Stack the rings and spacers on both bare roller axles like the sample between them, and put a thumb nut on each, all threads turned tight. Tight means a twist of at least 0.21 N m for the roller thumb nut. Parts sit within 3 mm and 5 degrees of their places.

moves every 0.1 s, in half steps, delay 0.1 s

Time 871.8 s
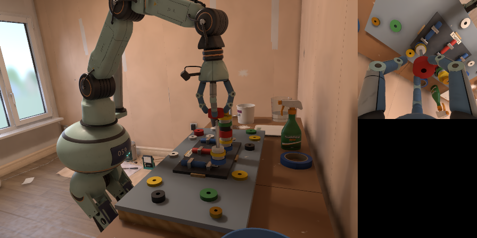C514 R523540425500600501522499598050t500467646i530517647m471516647e458452475

R501514501
R501526501i493499499
R501536501
R499546501
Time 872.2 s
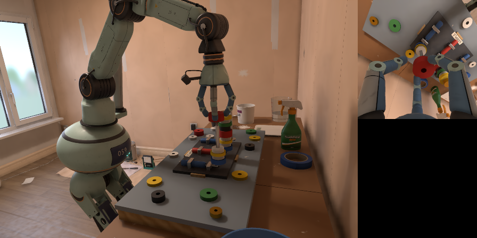C514 R523544425500600501522499598050t500467646i530516647m471516647e459453474

R499566501i492499498
R499584501m507500499
R499582499
R499566499t500495500i498501499m504502499
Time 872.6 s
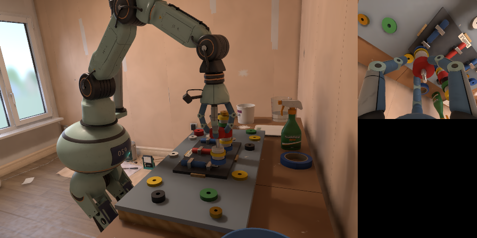C514 R523561425500600501521499598050t500467646i528516647m470517647e463458471

R499538501t500490500i503504499m499505499
R499516501i504505499m498505499
Ri505505500m497505499
Rt500499500i505502500m497503499
